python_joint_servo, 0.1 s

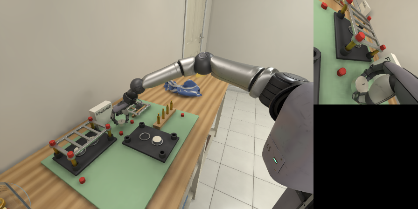R joints 101 41 56 67 -69 -32 -3, 653 -213 50, 0 -1 -100, 93 37 0, 32, tips 13 16 105, 20 61 105, 5 60 105, -9 35 49. Torso joints 779. Base. Camera 329 312 497, 22 -83 -51, -97 -25 -2
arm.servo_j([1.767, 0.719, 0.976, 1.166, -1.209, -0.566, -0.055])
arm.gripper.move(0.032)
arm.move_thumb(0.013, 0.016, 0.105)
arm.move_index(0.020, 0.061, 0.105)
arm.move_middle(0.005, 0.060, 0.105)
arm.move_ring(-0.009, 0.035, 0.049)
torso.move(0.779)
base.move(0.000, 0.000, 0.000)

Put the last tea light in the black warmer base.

arm.servo_j([2.003, 0.824, 0.760, 1.565, -1.458, -0.480, 0.313])
arm.gripper.move(0.017)
arm.move_thumb(0.013, 0.024, 0.104)
arm.move_index(0.020, 0.058, 0.105)
arm.move_middle(0.005, 0.056, 0.105)
arm.move_ring(-0.009, 0.036, 0.048)
